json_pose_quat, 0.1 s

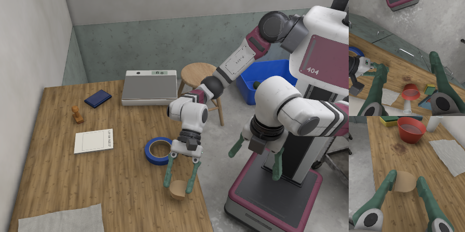R 617 -222 68, 78 25 -58, 30 -95 0, 48. L 524 -61 200, 0 0 -100, 0 100 0, 100. Camera 972 12 756, -59 -41 -70, -58 82 0
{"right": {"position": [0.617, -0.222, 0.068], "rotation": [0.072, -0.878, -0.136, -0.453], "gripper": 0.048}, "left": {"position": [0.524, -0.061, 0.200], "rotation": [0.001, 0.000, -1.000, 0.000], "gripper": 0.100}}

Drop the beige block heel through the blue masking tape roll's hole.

{"right": {"position": [0.589, -0.263, 0.081], "rotation": [0.056, -0.882, -0.106, -0.455], "gripper": 0.039}, "left": {"position": [0.523, -0.061, 0.201], "rotation": [0.000, 0.000, -1.000, 0.000]}}
